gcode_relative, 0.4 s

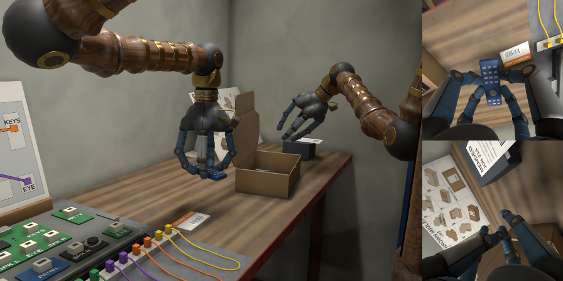R 703 -357 141, 63 17 -76, -55 78 -29, 0, tips 0 28 160, 32 5 189, -1 36 190, -32 4 190. L 501 140 117, 1 0 -100, -78 63 -1, 41, tips 0 31 176, 27 -14 173, 8 -29 174, -29 8 174. Base. Camera -272 620 401, 82 -53 -22, -54 -84 1

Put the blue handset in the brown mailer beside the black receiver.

T1 M100 (thumb) 0.0 -1.7 1.4
T1 M100 (middle) 0.0 -1.0 -0.2
T2 G91 G1 X-65.1 Y-67.8 Z0.0 A0.0 B0.1 C6.5 S25.9
T2 M100 (index) 0.8 -0.3 0.9
T2 M100 (middle) -2.4 1.0 -1.0
